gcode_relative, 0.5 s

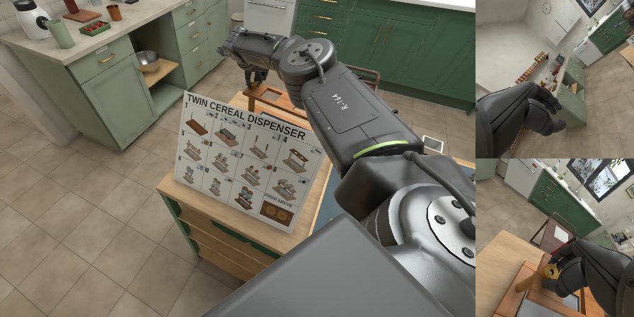R 669 -462 182, 0 0 -100, 25 -97 0, 20, tips 15 21 104, 21 56 105, 4 52 104, -9 36 47, -18 35 42. L 570 330 456, 36 -11 -93, -79 50 -36, 16, tips 13 -25 105, 20 -53 105, 5 -54 106, -8 -34 55, -18 -33 50. Base. Head -33 52. Camera 115 -40 637, 52 -33 -79, -54 -84 0

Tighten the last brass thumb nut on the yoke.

T1 G91 G1 X0.2 Y-0.2 Z-0.5 A-0.1 B0.0 C-0.1 S3.7
T2 G91 G1 X0.9 Y0.1 Z-0.5 A0.0 B0.0 C0.0 S16.7
